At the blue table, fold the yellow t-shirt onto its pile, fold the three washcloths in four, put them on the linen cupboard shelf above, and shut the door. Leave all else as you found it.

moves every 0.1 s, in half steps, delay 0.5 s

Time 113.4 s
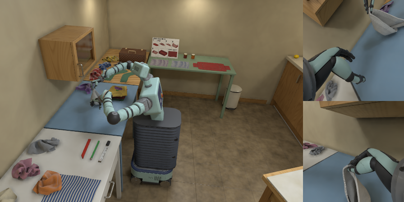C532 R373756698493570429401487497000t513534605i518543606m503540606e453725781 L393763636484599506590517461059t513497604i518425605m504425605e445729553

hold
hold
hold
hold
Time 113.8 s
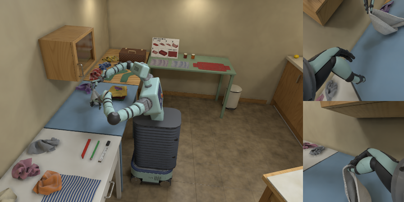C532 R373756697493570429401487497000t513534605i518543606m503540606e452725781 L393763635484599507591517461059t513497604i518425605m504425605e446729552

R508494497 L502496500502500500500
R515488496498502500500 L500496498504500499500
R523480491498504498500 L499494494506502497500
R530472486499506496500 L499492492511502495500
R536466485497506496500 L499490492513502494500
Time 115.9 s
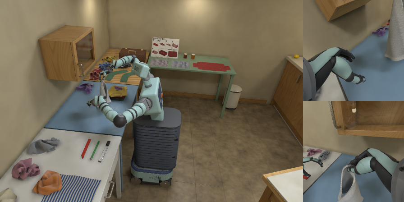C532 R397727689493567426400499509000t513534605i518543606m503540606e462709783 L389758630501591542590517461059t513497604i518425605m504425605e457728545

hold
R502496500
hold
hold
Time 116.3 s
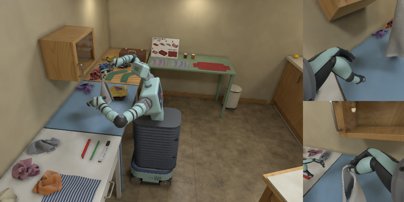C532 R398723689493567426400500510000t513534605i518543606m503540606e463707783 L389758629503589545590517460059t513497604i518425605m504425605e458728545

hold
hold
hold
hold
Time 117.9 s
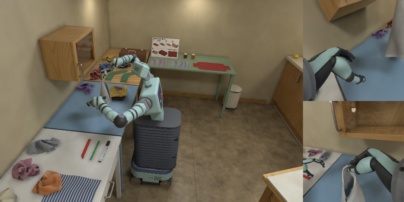C532 R398723689493567426400500510000t513534605i518543606m503540606e463707782 L389758629502589545590517460059t513497604i518425605m504425605e458728545

hold
hold
hold
hold
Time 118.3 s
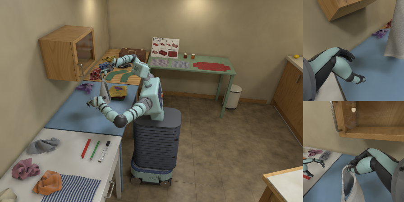C532 R398723689493567426400500510000t513534605i518543606m503540606e463707782 L389758629502589545590517460059t513497604i518425605m504425605e458728545

hold
hold
hold
hold
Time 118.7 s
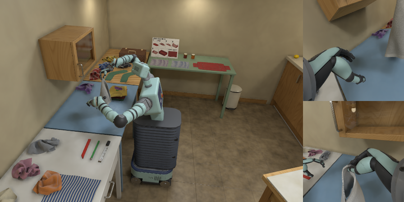C532 R398723689493567426400500510000t513534605i518543606m503540606e463707782 L389758629502589545590517460059t513497604i518425605m504425605e458728545

hold
hold
hold
hold
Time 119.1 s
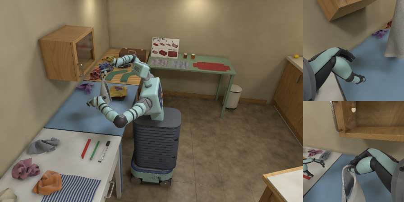C532 R398723689493567426400500510000t513534605i518543606m503540606e463707782 L389758629502589545590517460059t513497604i518425605m504425605e458728545

hold
hold
hold
hold
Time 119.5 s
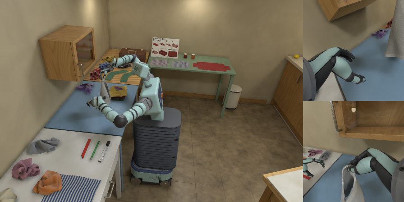C532 R398723689493567426400500510000t513534605i518543606m503540606e463707782 L389758629502589545590517460059t513497604i518425605m504425605e458728545

hold
hold
hold
hold
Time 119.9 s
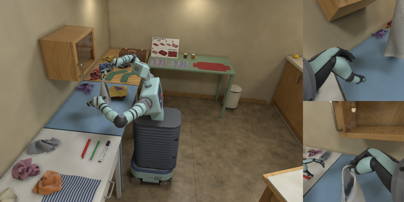C532 R398723689493567426400500510000t513534605i518543606m503540606e463707782 L389758629502589545590517460059t513497604i518425605m504425605e458728545

hold
hold
hold
hold
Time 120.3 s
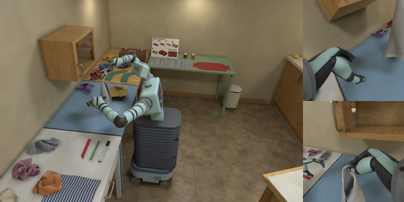C532 R398723689493567426400500510000t513534605i518543606m503540606e463707782 L389758629502589545590517460059t513497604i518425605m504425605e458728545

hold
hold
hold
hold
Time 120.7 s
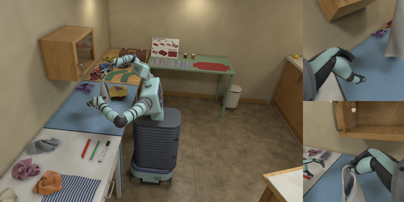C532 R398723689493567426400500510000t513534605i518543606m503540606e463707782 L389758629502589545590517460059t513497604i518425605m504425605e458728545

hold
hold
hold
hold
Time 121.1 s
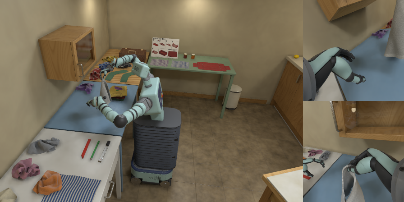C532 R398723689493567426400500510000t513534605i518543606m503540606e463707782 L389758629502589545590517460059t513497604i518425605m504425605e458728545

hold
hold
hold
hold
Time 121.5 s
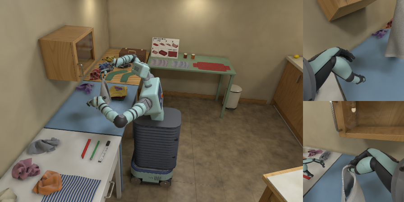C532 R398723689493567426400500510000t513534605i518543606m503540606e463707782 L389758629502589545590517460059t513497604i518425605m504425605e458728545

hold
hold
hold
hold
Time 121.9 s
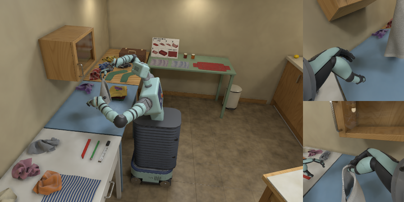C532 R398723689493567426400500510000t513534605i518543606m503540606e463707782 L389758629502589545590517460059t513497604i518425605m504425605e458728545

hold
hold
hold
hold
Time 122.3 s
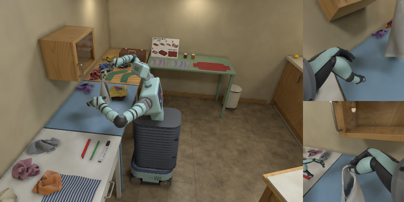C532 R398723689493567426400500510000t513534605i518543606m503540606e463707782 L389758629502589545590517460059t513497604i518425605m504425605e458728545

hold
hold
hold
hold
hold
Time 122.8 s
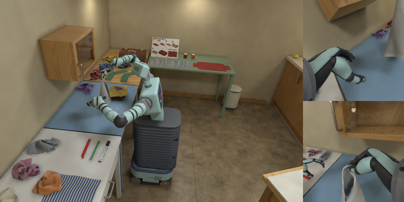C532 R398723689493567426400500510000t513534605i518543606m503540606e463707782 L389758629502589545590517460059t513497604i518425605m504425605e458728545

R504496503498502500500
R502496502496504501500
R501496504494504503500
R501496504490506503500
R501496506485508504500
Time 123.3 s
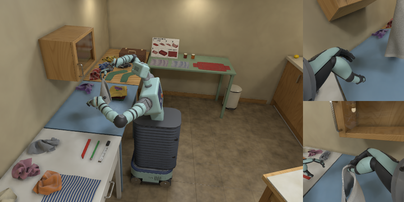C532 R398723689493567426400500510000t513534605i518543606m503540606e463707782 L389758629502589545590517460059t513497604i518425605m504425605e458728545

R499496506485510504500
R499496506483512504500
R499494506483512506500e507504507
R499496508483512506500
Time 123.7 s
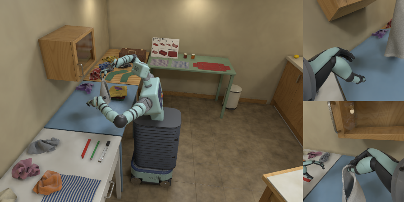C532 R398723689490564424401499512000t513534605i518543606m503540606e463707783 L389758629502589545590517460059t513497604i518425605m504425605e458728545

R499496508483512506500
R499496508483512506500
R499496506483512506500
R499496506483512506500
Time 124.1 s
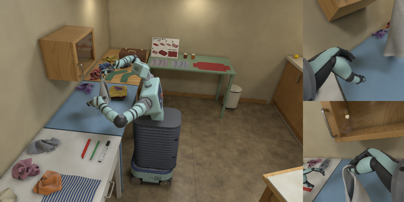C532 R397722690482554418402498521000t513534605i518543606m503540606e465709785 L389758629502589545590517460059t513497604i518425605m504425605e458728545

R499496506483510506500
R499496506483510506500
R499496506483512506500
R497496506483512506500e480540501
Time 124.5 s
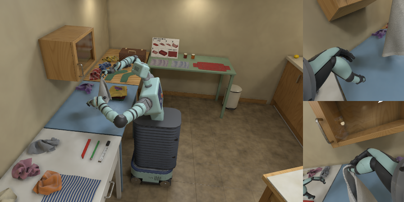C532 R396721692472542414405497530000t513534605i518543606m503540606e466711787 L389758629502589545590517460059t513497604i518425605m504425605e458728545

R497496504483512506500e472564500
R499496504483512506500e464584495
R499496504483510506500e463598489
R497498504485510504500e466592485
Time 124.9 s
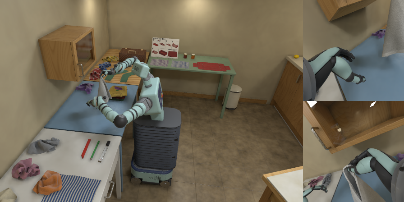C532 R395721693463530412407497538000t513534605i518543605m503540606e465715788 L389758629502589545590517460059t513497604i518425605m504425605e458728545

R499496504487508504500e474574482
R501496504492506503500e484550486
R502496502496504503500
hold
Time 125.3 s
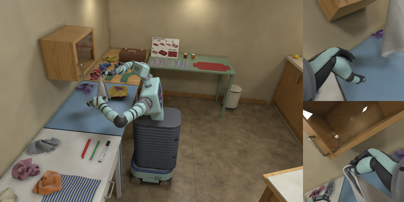C532 R394720694454517413411499546000t513534605i518543605m503540606e460727788 L389758629502589545590517460059t513497604i518425605m504425605e458728545

hold
R502496500498500500500
hold
hold
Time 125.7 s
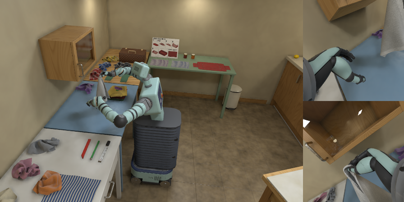C532 R393720695449509414414501551000t513534605i518543605m503540606e455743785 L389758629502589545590517460059t513497604i518425605m504425605e458728545

hold
hold
hold
hold
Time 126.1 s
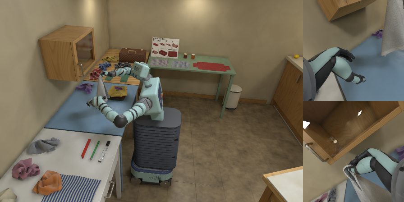C532 R393720695449508414414501551000t513534605i518543605m503540606e455744785 L389758629502589545590517460059t513497604i518425605m504425605e458728545

hold
hold
R504498503
hold
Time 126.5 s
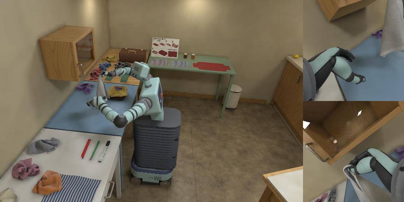C532 R393720695449508414414501551000t513534605i518543605m503540606e455744785 L389758629502589545590517460059t513497604i518425605m504425605e458728545

hold
hold
hold
hold
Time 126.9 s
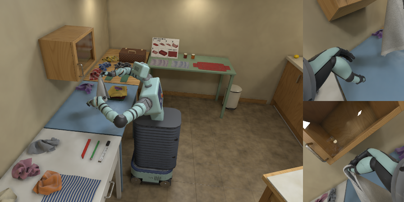C532 R393720695449508414414501551000t513534605i518543605m503540606e455744785 L389758629502589545590517460059t513497604i518425605m504425605e458728545

hold
R502494500e496510497 L504492503502498500500t500494500i500505500m500504500
Re493516493 L507486507502498498500t500489500i500511500m500510500
R502492502e493516491 L511478511504496497500t500487500i500513500m500512500
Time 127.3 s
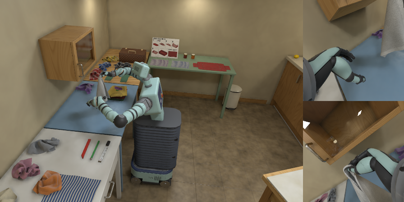C532 R393720695449508414414501551000t513534605i518543605m503540606e455744785 L389758629502589545590517460059t513497604i518425605m504425605e458728545

R500488502500502500500e491512491 L514470516506494497500t500489500i500511500m500511500
R498484502502502500500e489508489 L517460520509492495500t500492499i500505499m500502499
R496482501e489508489 L521456525509490493500t500501500i500501500m500501500
R496480501500502500500e487506488 L522454529511488493500t500501500
R496480501e488506486 L524456533513488492500t501488497i500509498m500506499
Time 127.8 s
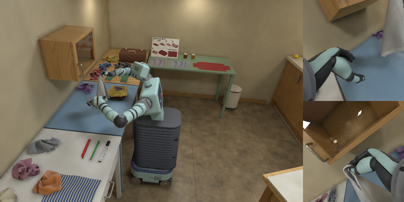C532 R393719695449508414414501551000t513534605i518543605m503540606e454745785 L389757630503589546591517461050t513492604i518430605m504429605e458728545

R494480501500502500500e488506486 L522460533513488492500t500499500i500501500m500502500
R494480503e488504486 L522464535513488492500t500494499i500503500m500502500
R496480501500502500500e486506486 L522468535513488492500t499505501i500497501
R496478501502504500500e486504484 L520470535513490494500
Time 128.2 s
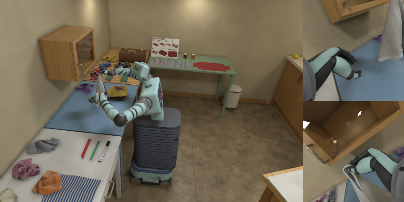C532 R392717695448509415415500552000t513534605i518543605m503540606e453747783 L393749634503586551593516468031t513481604i518439605m504437605e458725545

R496478501e488504484 L518474535513488494500
R496480501500502500500e488506486 L519478537513488492500
R496482501500502500500e486506484 L517482539513488492500
R494480503e488504484 L515486538513488494500
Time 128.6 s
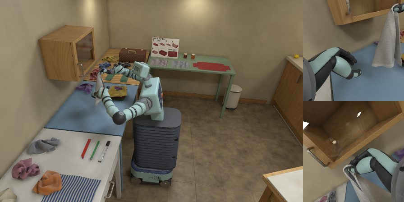C532 R390713695447509416415500553000t513534605i518542605m503540606e450747780 L397741642503580559597512479024t513478603i518442605m504440605e455723547

R496478501500502500500e490498487 L515488538513488494500
R496478501 L513490538513488492500
R496480501500502500500 L513494540513488492500
R496480501 L511498542513488494500
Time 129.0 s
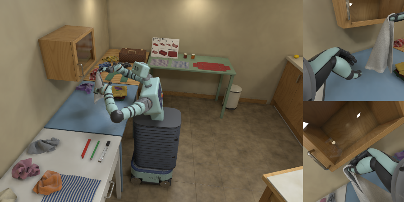C532 R388709696446510417416500555000t513534605i518543605m503540606e447748777 L401735650502574567599508489027t512481604i518441605m504441605e451722550

R496480501502502500500 L509504541512486498500
R496480501 L511510542512484502500
R496480501500502500500 L511514540512484502500
R496482501500502500500 L509516538510486501500
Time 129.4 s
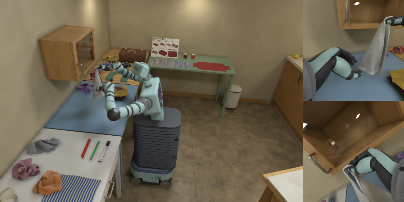C532 R386705696445511417417500556000t513534605i518543605m503540606e445747774 L403733658499567574600503499028t512481604i518441605m504441605e445722555

R498484500500502500500 L508516533510488501500
R498486500500502500500 L508514527508492501500
R500490500 L506508517506494501500
L505504509
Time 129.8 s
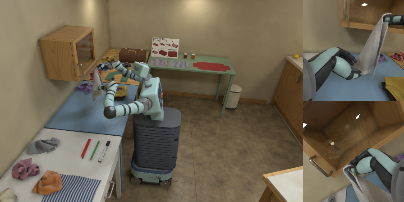C532 R385702696444512418418500557000t513534605i518543605m503540606e444744773 L405734668492560580600500509028t512481604i518441605m504441605e437723562

R502494500
L502498500
hold
hold
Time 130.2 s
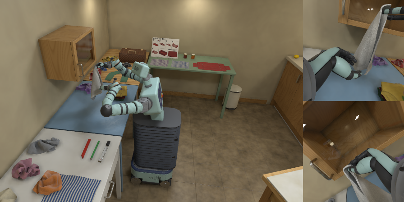C532 R383699696442512419419500558000t513534605i518542605m503540606e443742772 L406738675485554583598500518028t512481604i518441605m504441605e430725570

hold
hold
hold
hold
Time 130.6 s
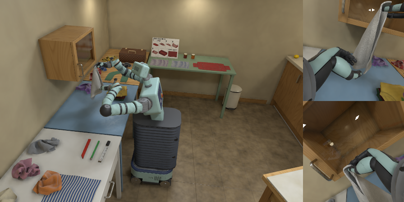C532 R383698696442512419419500558000t513534605i518542605m503540606e443741772 L406739676484553583598500520028t512481604i518441605m504441605e429726572

hold
hold
hold
hold
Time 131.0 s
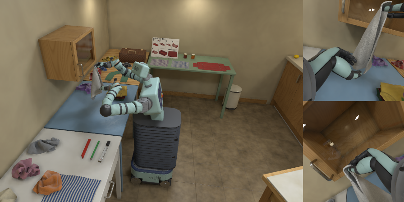C532 R383698696442512419419500558000t513534605i518542605m503540606e443741772 L406739676484553583598500519028t512481604i518441605m504441605e429726572

hold
L501500504
L501504510
L498508516500498500500
L497512520
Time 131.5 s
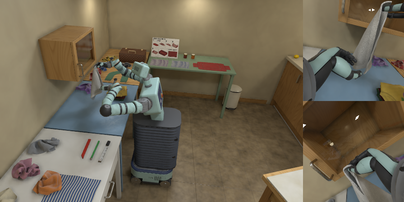C532 R383698696442512419419500558000t513534605i518542605m503540606e443741772 L406739676484553583598500519028t512481604i518441605m504441605e429726572

L497516524
L495516524
L495514524
L497514524
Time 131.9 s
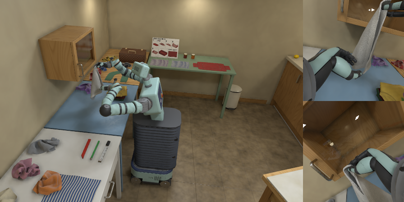C532 R383698696442512419419500558000t513534605i518542605m503540606e443741772 L406740678483553583598500520028t512481604i518441605m504441605e428727573

L495514526e484540530
L495514526e484554532
L495514524e488554533
L495512522e490552529
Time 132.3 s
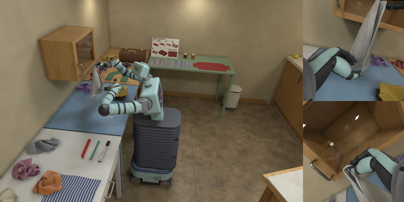C532 R383698697442512419419500558000t513534605i518542605m503540606e443741772 L404744683483553583598500520028t512481604i518441605m504441605e425730578

L498508518e495542524
L500504512e498530516
L501500504e499516508
R504498499
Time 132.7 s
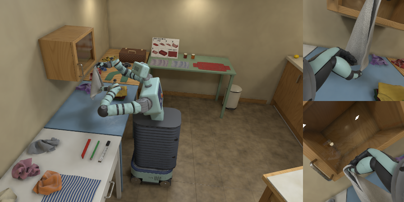C532 R383698697442512419419500558000t513534605i518542605m503540606e443741772 L402748689483553583598500520028t512481604i518441605m504441605e421737585

hold
hold
hold
hold
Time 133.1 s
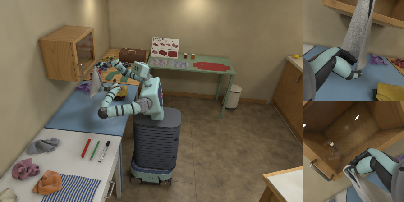C532 R383698697442512419419500558000t513534605i518542605m503540606e443741772 L401750692483553583598500520028t512481604i518441605m504441605e420745590

hold
hold
hold
hold
Lt500498500i500502500m500502500e502510502
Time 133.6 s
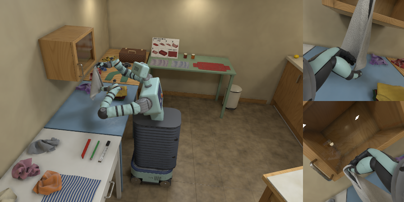C532 R383698697442512419419500558000t513534605i518542605m503540606e443741772 L401750692483553583598500520028t512481604i518441605m504441605e420746590

Lt500496500i500504500m500504500e501518504
L500498500m500504500e501522504
Lt500496500i500504500m500504500e502520502
L500496498i500504500m500504500
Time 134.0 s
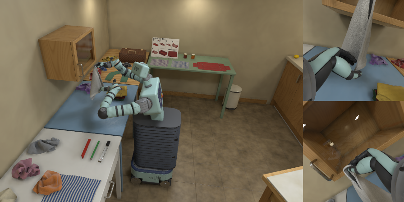C532 R383698697442512419419500558000t513534605i518542605m503540606e443741772 L401750692483553583598500520028t512481604i518441605m504441605e420746590

L500496498t500497500i500504500m500504500
L500496498t500497500i500504500m500504500
L500496498t500497500i500504500m500504500
L500496498t500497500i500504500m500504500
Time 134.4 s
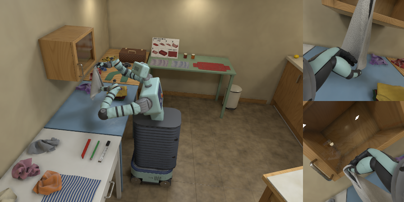C532 R383698697442512419419500558000t513534605i518542605m503540606e443741772 L401750692483553583598500520021t513478604i518444605m504444605e420749591

L500496498t500497500i500504500m500504500
Lt500497500i500505500m500504500
Lt500496500i500505500m500504500
Li500505500m500505500
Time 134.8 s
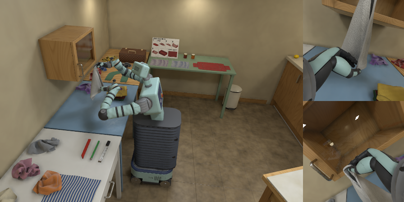C532 R383698697442512419419500558000t513534605i518542605m503540606e443741772 L400750692483553583598500520012t513474604i518449605m504449605e420750591

Lt500496500i500505499m500505500
Lt500495500i500506498m500505500
Lt500494500m500505500
Lt501489497i499507498m500504498
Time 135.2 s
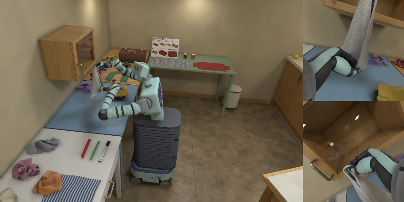C532 R383698697442512419419500558000t513534605i518542605m503540606e443741772 L400750691483553583598500520004t513471604i518454605m504454605e420750590

Lt503474488i497517492m501509494
Lt505462478i495526485m501514491
Lt506461476i496527484m500514491
Li496526484
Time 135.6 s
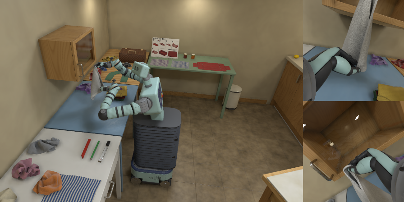C532 R383698697442512419419500558000t513534605i518542605m503540606e443741772 L400750691483553583598500520000t513471605i519457606m504458606e420750590

hold
hold
hold
hold
